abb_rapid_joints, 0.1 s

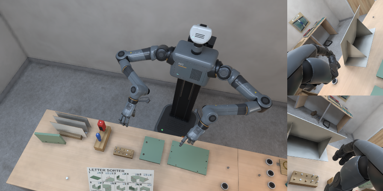R joints 29 74 -34 129 37 -75 70, 568 -251 350, 12 0 -99, 98 -16 12, 74, tips 17 1 125, 28 91 125, 6 92 124, -17 93 121. L joints 42 77 -46 133 48 -57 51, 551 152 362, 13 -5 -99, -92 37 -14, 0, tips 36 -77 95, 30 -110 121, 6 -40 65, -13 -38 59. Torso joints 757. Base. Camera 1145 111 1638, -51 -23 -83, -41 91 0
T_ROB_R: MoveAbsJ [28.8,73.9,-33.9,129.4,36.9,-74.6,69.6], vmax, fine, tool0;
T_ROB_R: g_MoveTo 74.1;
T_ROB_R: Set_thumb [16.9,1.1,125.1];
T_ROB_R: Set_index [27.6,91.3,124.5];
T_ROB_R: Set_middle [5.6,92.2,124.5];
T_ROB_R: Set_ring [-16.8,93.3,120.8];
T_ROB_L: MoveAbsJ [42.0,77.2,-46.0,132.9,48.2,-57.3,50.9], vmax, fine, tool0;
T_ROB_L: g_MoveTo 0.0;
T_ROB_L: Set_thumb [35.5,-77.4,94.9];
T_ROB_L: Set_index [29.5,-109.9,120.6];
T_ROB_L: Set_middle [5.6,-40.5,64.6];
T_ROB_L: Set_ring [-13.0,-37.7,59.5];
Set_torso [756.7];
Set_base [0.0,0.0,0.0];

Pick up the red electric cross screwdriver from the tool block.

T_ROB_R: MoveAbsJ [28.2,72.1,-34.5,124.7,33.8,-81.2,78.2], vmax, fine, tool0;
T_ROB_R: g_MoveTo 69.5;
T_ROB_R: Set_thumb [16.9,2.7,123.4];
T_ROB_R: Set_index [26.9,88.7,124.6];
T_ROB_R: Set_middle [5.6,88.2,124.5];
T_ROB_R: Set_ring [-16.8,88.3,120.8];
T_ROB_L: MoveAbsJ [42.0,77.2,-46.0,132.8,48.2,-57.3,50.9], vmax, fine, tool0;
